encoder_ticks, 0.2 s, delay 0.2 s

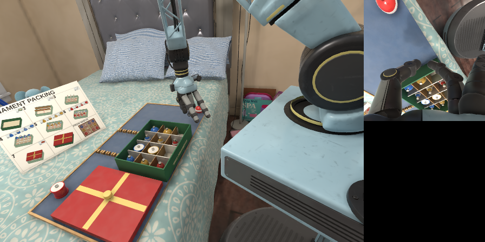R joints -17 41 -31 120 -139 -33 -32, 591 -82 117, -5 2 -100, -97 23 6, 15, tips 0 -20 176, 30 123 158, 0 18 178, -30 124 157. Torso joints 473. Base. Camera 9 462 570, 64 -55 -54, -70 -70 -12
1859,2520,1693,3417,464,1675,1686,15,0,-20,176,30,123,158,0,18,178,-30,124,157,473,0,0,2048

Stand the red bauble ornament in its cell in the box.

1975,2550,1715,3330,403,1654,1479,15,0,-21,176,30,125,157,0,18,178,-30,125,157,472,0,0,2048
